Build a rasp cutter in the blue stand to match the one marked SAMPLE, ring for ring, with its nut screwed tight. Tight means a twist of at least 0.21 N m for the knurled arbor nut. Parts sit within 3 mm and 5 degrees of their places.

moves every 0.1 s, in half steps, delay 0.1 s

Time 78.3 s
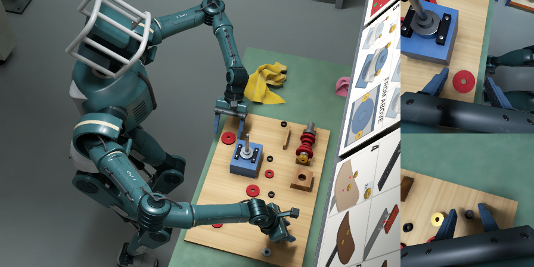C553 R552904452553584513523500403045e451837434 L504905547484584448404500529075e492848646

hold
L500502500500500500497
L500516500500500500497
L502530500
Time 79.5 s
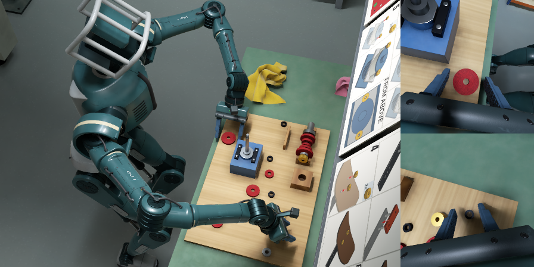C553 R552904452553584513523500403045e451837434 L504911547484584448404500529066e492851646

hold
hold
hold
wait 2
L500480500
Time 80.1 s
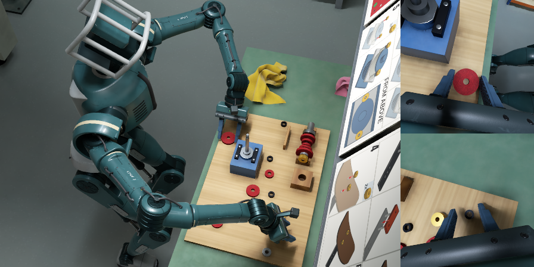C553 R552904452553584513523500403045e451837434 L504911547484584448404500529051e492851646

L500456500
L502426498500502498500
Re500502500 L502404498500506500500e502452500
L504394494500506500500
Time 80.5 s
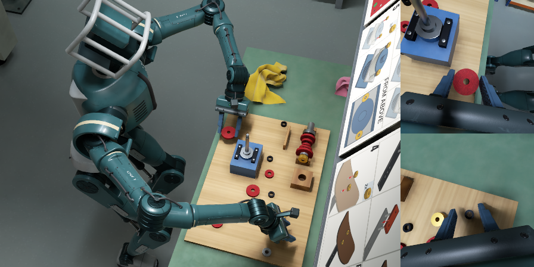C553 R552904452553584513523500403045e451838434 L504897546483584448405500531051e492844646

L507394486500508500500
R500500500 L513398475500510500500
L518402467500510500500
L525410452500512500500
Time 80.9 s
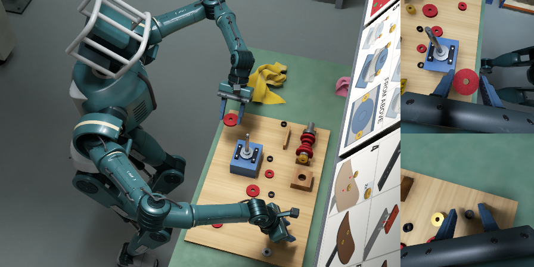C553 R552904452553584513523500403045e451838433 L507875542480584449407500537051e494835640

L532424440500512500500
L539458423500510500500e522476406
L543490417500508500500e518490403
L538508430e511502421
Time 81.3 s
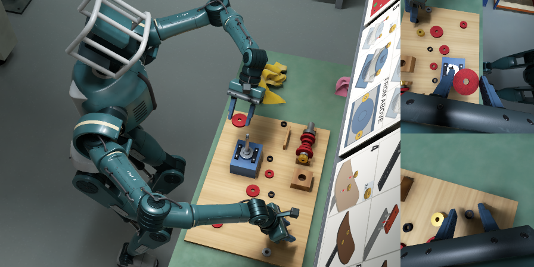C553 R552904452553584513523500403045e451838434 L514864529476584452410499544051e498831627

L527514452
L515510477
hold
hold
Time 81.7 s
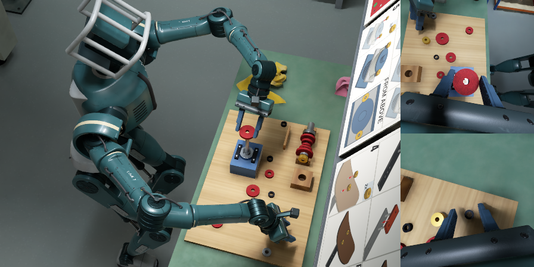C553 R552904452553584513523500403045e451838434 L519866520475584452411500545051e500831614

hold
L500506500
L500512500
L502516502
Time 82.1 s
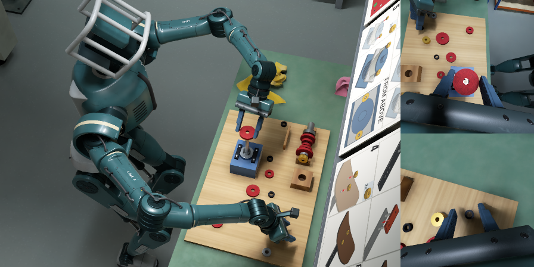C553 R552904452553584513523500403045e451838434 L518867520475584451411500545051e500832614

L502520502
L500528500
L498538500
L500548500
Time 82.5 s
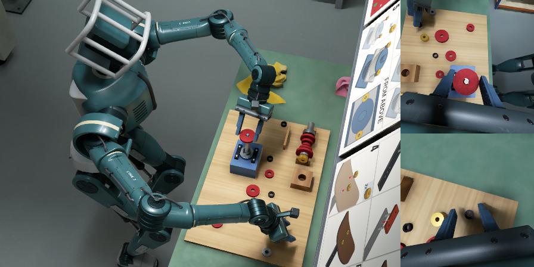C553 R552904452553584513523500403045e451838434 L519872520475584451411500545051e500834614

L500556500
L500560500
L500558500e502524500
L500548500e500516502
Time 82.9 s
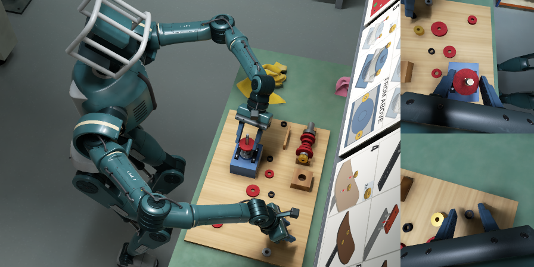C553 R552904452553584513523500403045e451838434 L519884520475584452411500545051e501840615

L498538502
L500522502
L500510500
hold
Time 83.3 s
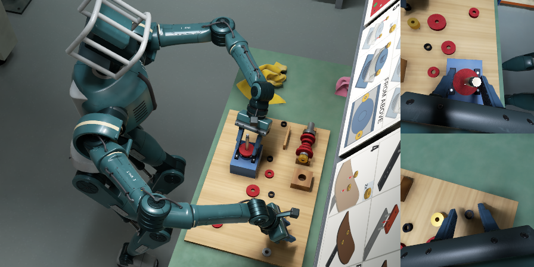C553 R552904452553584513523500403045e451838433 L519892521476584451411500545051e501844615

hold
L500500500
hold
L500500500500502500514
L500500500500502500511
hold
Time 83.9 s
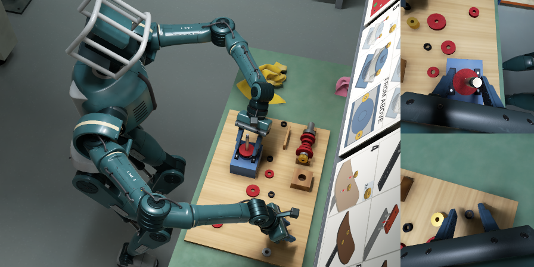C553 R552904452553584513523500403045e451838433 L519892520475584452411500545058e501844615

hold
R500502500500500500497 L500498502
R500516500500500500497 L505492512
R500530500 L514484525
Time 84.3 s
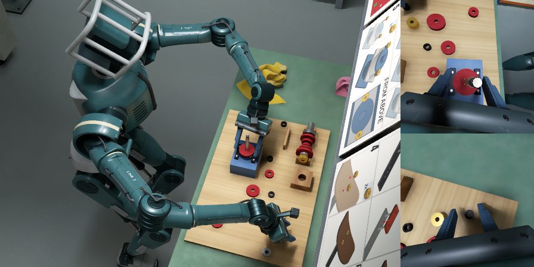C553 R552904452553584513523500403042e451838434 L519891521475584452411500546062e501844616

R500530500 L525472545
R500520500500500500469 L534462560
R500510502 L536454570
L536452572
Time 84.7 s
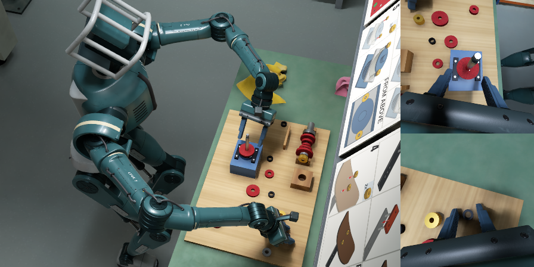C553 R552910452553584513523500403028e452840434 L524885531475584452411500545062e500841624

R500500500 L536452568e488476541
L534456564
L527466550
L518478533
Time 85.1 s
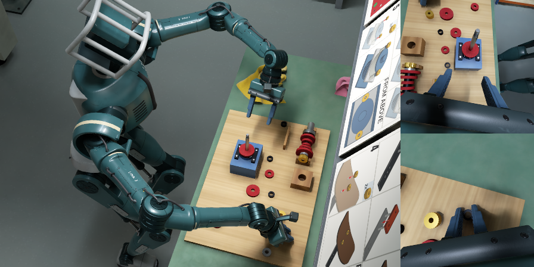C553 R552910452553584513523500403020e452840434 L531876544475584451411500545062e498838629

L509488515
hold
hold
hold
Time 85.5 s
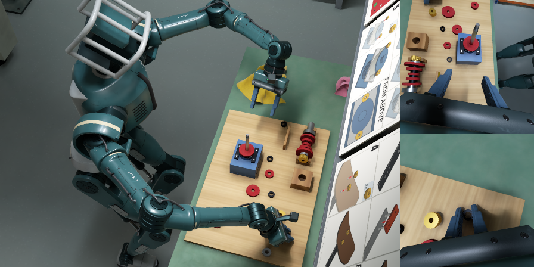C553 R552910452553584513523500403020e452840434 L533873549475584452411500546062e498837631

R498480502
R496456508
R490434529
R479426553
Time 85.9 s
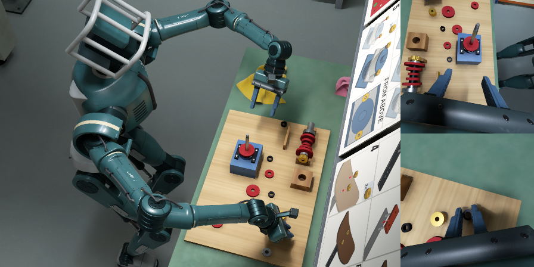C553 R551904453553584513523500403020e451838433 L533873549475584452411500546062e498837631

R470430574
R465440586
R463446590e494454508
R464448592
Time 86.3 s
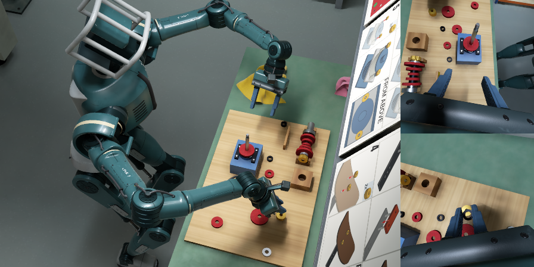C553 R544888471553584512523500403020e448827433 L533873549475584452411500546062e498837631

R464446592
R463446590
R463446590
R464446592
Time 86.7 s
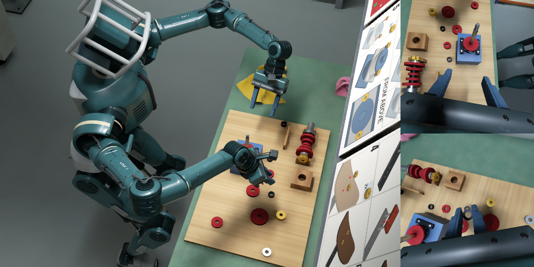C553 R536878488553584512523500403020e448821436 L533873549475584452411500546062e498837631

R464448592e516456533
R464450592e516452539
R462460595e521454545
R464474592
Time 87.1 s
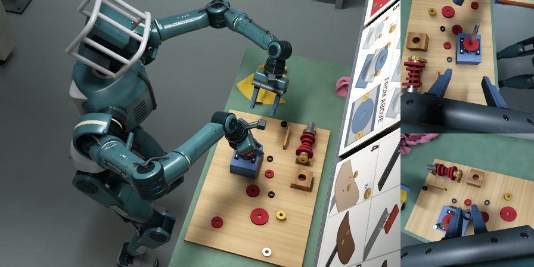C553 R527866511553584512523500403020e452809445 L533873549475584452411500546062e498837631

R471492576
R477504553
R490506529
hold
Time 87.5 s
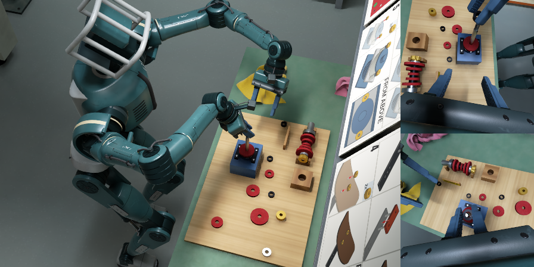C553 R522866523553584512523500403020e456805451 L533873549475584452411500546062e498837631

hold
hold
R500504500
R498510500
R498518500
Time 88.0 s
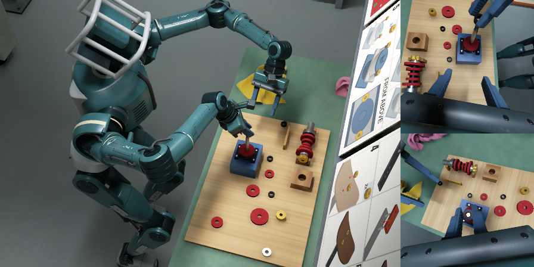C553 R522866523553584513523500403020e457806452 L533873549475584452411500546062e498837631

R500524500
R500534500
R500544500e510510505
R500558500
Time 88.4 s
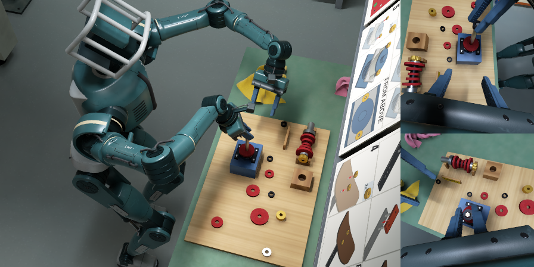C553 R522872523553584513523500403020e458807452 L533873549475584452411500546062e498837631

R498568500
R498566500
R498556500
R498534500
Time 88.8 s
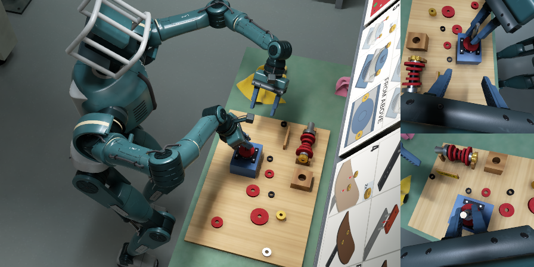C553 R522886523553584513523500403020e463814453 L533873549475584452411500545062e498837631

R500514500
hold
hold
R500500500
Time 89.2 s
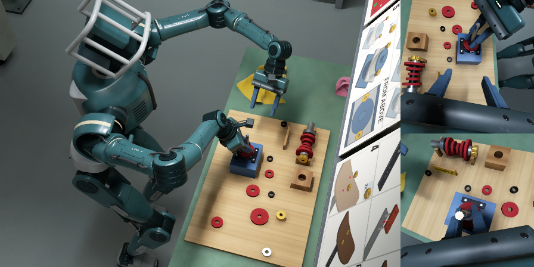C553 R522889523553584513523500403020e464815453 L533873549475584452411500546062e498837631

hold
R500500500500500500514
R500500500500500500512
hold
hold
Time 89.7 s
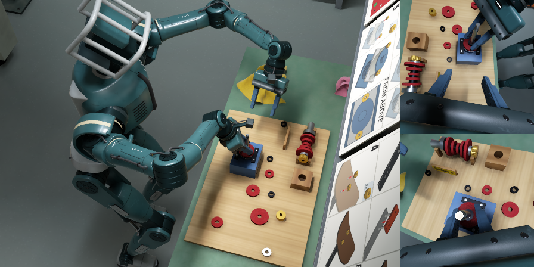C553 R522889523553584513523500403032e464815453 L533873549475584452411500546062e498837631

R496498498
R482490495
R463480486500500500505e475482481
R448482461500496500500e451486455 L500500500
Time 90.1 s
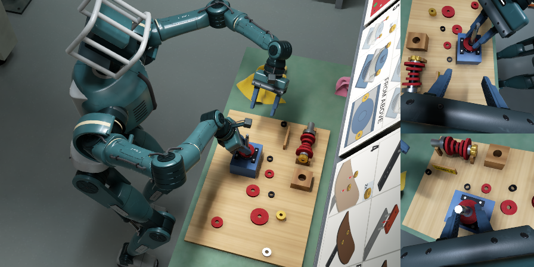C553 R519888523553584513523500403032e463815452 L533873549475584452411500546062e498837631

R442492433500494500507e430502430
R451510413500492500500
R464522404500490500506e408556409
R470530400500490502500e400578412
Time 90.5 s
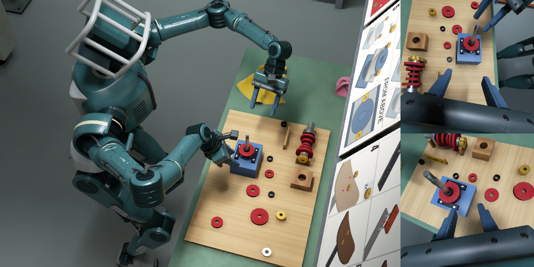C553 R508888505552584516529500404049e444819434 L533873549475584452411500546062e498837631

R472532396500490502506e391584424
R472530396500490500500e386584443
R472530398500490500505
R470538402500492500500
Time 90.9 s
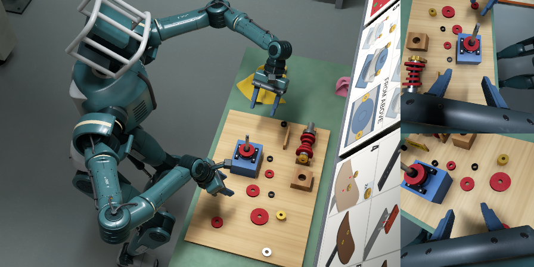C553 R503894485551584519535500406060e426832422 L533873549475584452411500545062e498837631

R470542410500492500500
R474540427
R481532451
R491518477498498500500
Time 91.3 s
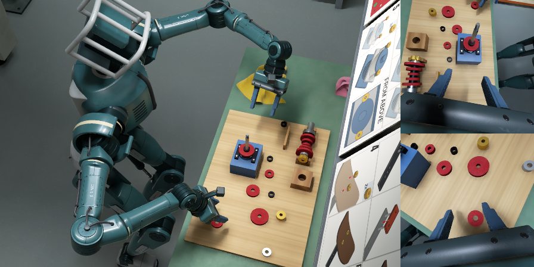C553 R497902467550584522539501408060e406843419 L533873549475584452411500546062e498837631

hold
hold
hold
R500516498
R500532496
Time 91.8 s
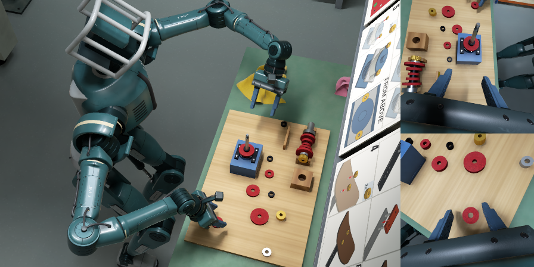C553 R497904466550584521540500408060e404844419 L533873549475584452411500546062e498837631

R500534496
R500524498
hold
hold
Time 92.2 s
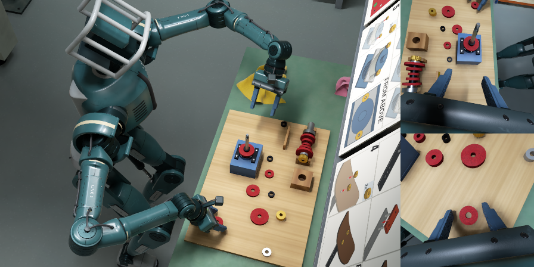C553 R497910465550584522540500408060e405844419 L533873549475584452411500546062e498837631

R500500500
R500500500500500500468
hold
hold
hold
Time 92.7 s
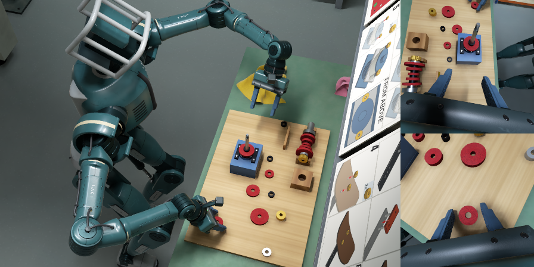C553 R497910465550584521540500408050e405844419 L533873549475584452411500546062e498837631

hold
hold
hold
hold
R500478502
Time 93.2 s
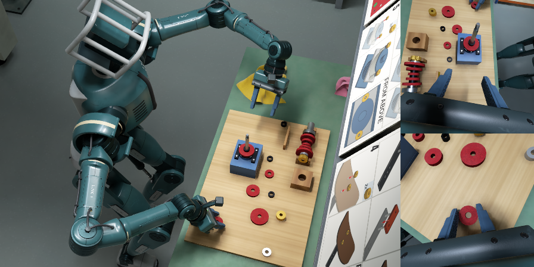C553 R497910465550584521540500408037e405844419 L533873549475584452411500546062e498837631

R504454506
R514432527
R523422551
R532424568
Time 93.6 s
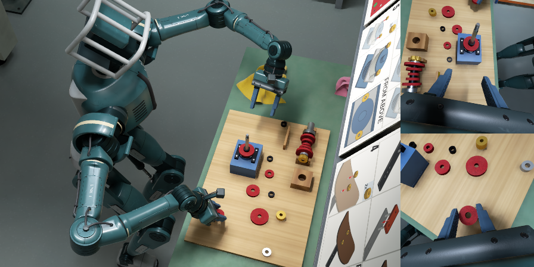C553 R498899469550584522540500408037e405843419 L533873549475584452411500546062e498837631

R537432578
R539436584
R539436586
R539436586
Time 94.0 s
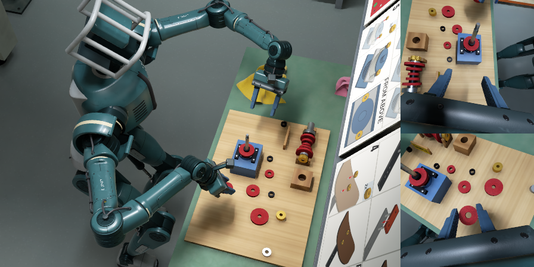C553 R507883488550584521540500408037e427832423 L533873549475584452411500546062e498837631

R539436584
R539436584e579444549
R539440584
R542450590
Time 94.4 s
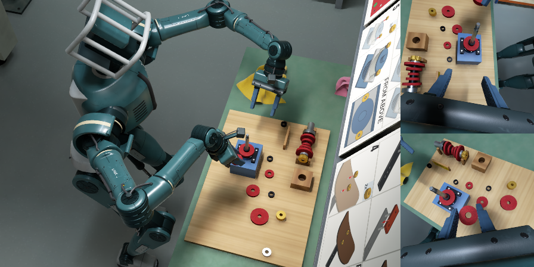C553 R514871504549584522540500408037e440824430 L533873549475584452411500546062e498837631

R542466590
R533488574
R523502553
R512504527e520490525
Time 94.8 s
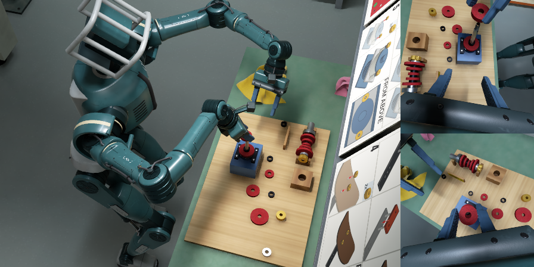C553 R522866523549584522540500408037e457816445 L533873549475584452411500546062e498837631

hold
hold
hold
hold
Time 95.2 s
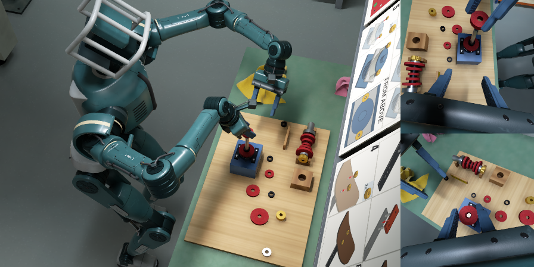C553 R522866524550584522540500408037e458815446 L533873549475584452411500546062e498837631

hold
R500504500
R500510500
R500516500
R500522500
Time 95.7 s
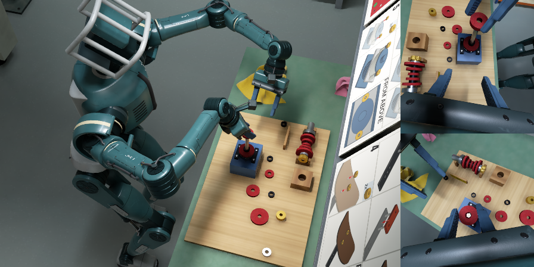C553 R522868524550584522540500408037e458815446 L533873549475584452411500546062e498837631

R500532500
R498540500
R498552500
R498562500
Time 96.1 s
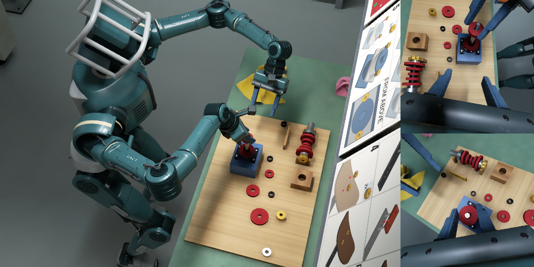C553 R522877524550584522540500408037e460820446 L533873549475584452411500546062e498837631

R500560500
R500548500e510516505
R498530500
R498512500
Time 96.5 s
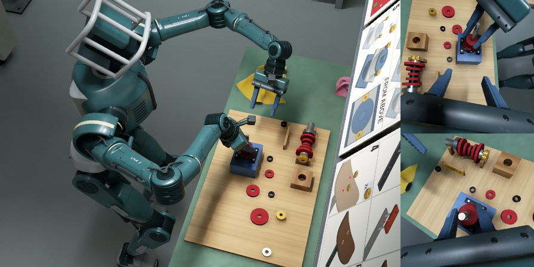C553 R522887524550584522540500408037e462824446 L533873549475584452411500546062e498837631

hold
hold
R500502500500502500514
R500502500500502500511
hold
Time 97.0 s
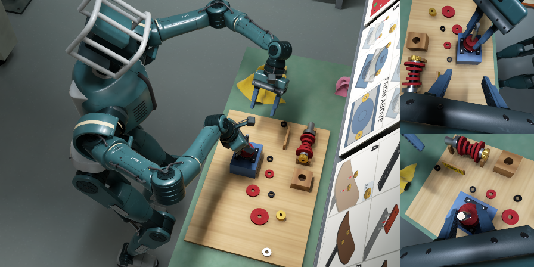C553 R522888524550584522539501408045e462824446 L533873549475584452411500546062e498837631

hold
R498498498
R484492493
R467484484
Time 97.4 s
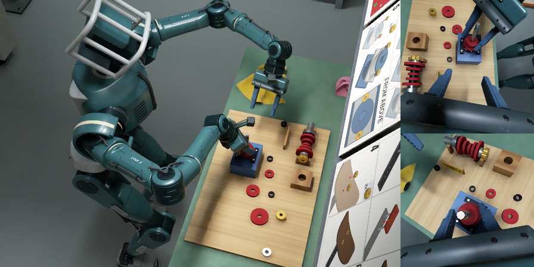C553 R521887523550584522539500408048e461824445 L533873549475584452411500546062e498837631

R458472465
R463466446
R506476438
R558492436500498502497
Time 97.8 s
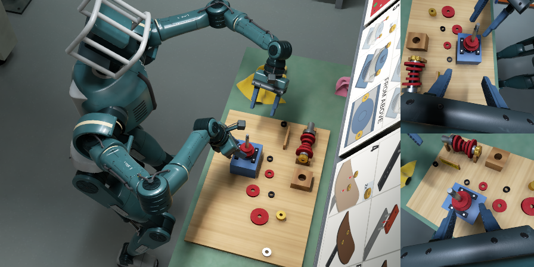C553 R515881513551584522539500408048e451823437 L533873549475584452411500546062e498837631

R584510439e500510496
R584524439
R574538439
R566554440
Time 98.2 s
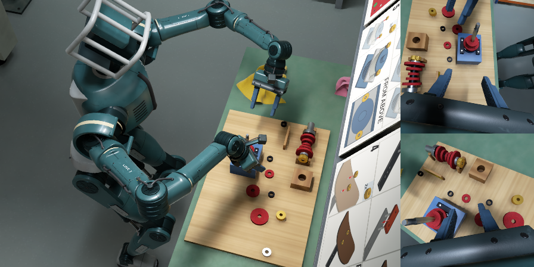C553 R531884502549584522540501408045e452826436 L533873549475584452411500545062e498837631

R555570447
R541578455
R522570473498502498500
R509552489
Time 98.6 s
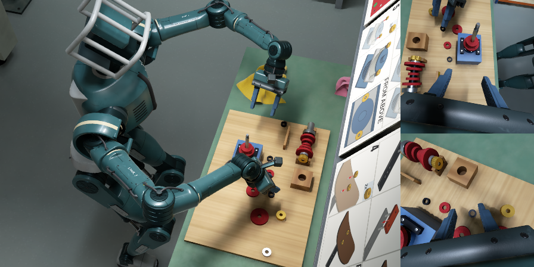C553 R542899491549584522540501408045e455834437 L533873549475584452411500545062e498837631

R502526500
R500508500
hold
hold
R498516500500500500497
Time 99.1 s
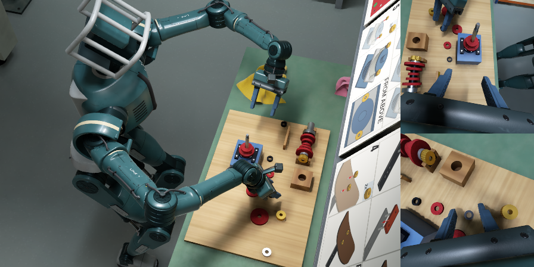C553 R542904491550584521539500408045e456837437 L533873549475584452411500546062e498837631

R498530500e506508504
R498532500e504504504
R500520500e502502502
R498510500e500504500
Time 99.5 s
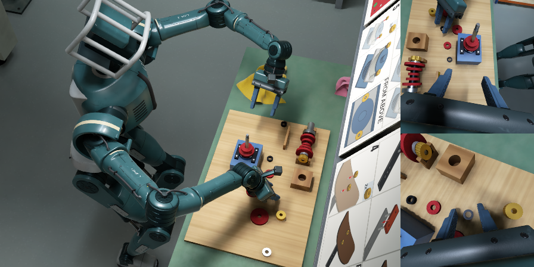C553 R542909491550584521539500408042e457839438 L533873549475584452411500546062e498837631

hold
hold
R502498500500500500469
hold
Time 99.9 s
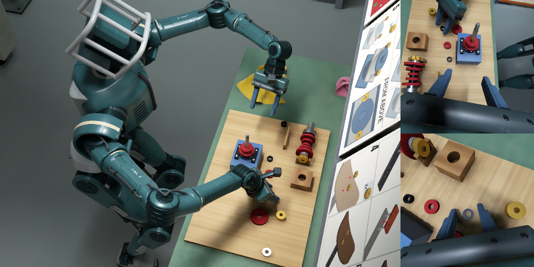C553 R542910491550584521539500408042e457839438 L533873549475584452411500546062e498837631

hold
hold
hold
hold
